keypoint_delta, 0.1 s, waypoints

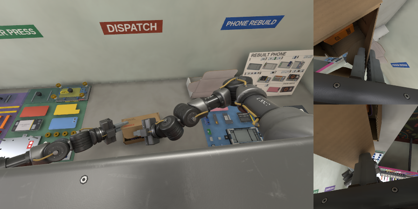R -99 583 172, -75 66 9, 19 34 -92, 0. L -163 609 228, 74 42 52, -10 -70 71, 6. Base. Head -6 60. Camera 730, 0 87 50, 100 0 0

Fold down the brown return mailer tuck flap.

R502528502498495514498498515 L502514487501487505499482517 B500500500 E503500
